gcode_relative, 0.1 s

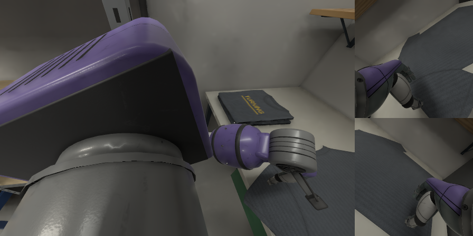R 502 -308 897, 0 0 -100, 100 0 0, 55, tips 14 12 124, 21 82 125, 4 82 126, -12 83 122. L 456 138 883, 1 -1 -100, -100 0 -1, 55, tips 15 -11 125, 21 -82 125, 4 -82 125, -12 -83 122. Base. Head 80 46. Camera 109 80 1290, 13 69 -72, 98 -18 0

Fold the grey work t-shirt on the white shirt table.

T1 G91 G1 X0.0 Y0.0 Z0.0 A0.0 B0.0 C0.0 S55.2
T2 G91 G1 X0.0 Y0.0 Z0.0 A0.0 B0.0 C0.0 S55.7
M100 (base) 0.9 -13.5 -1.0
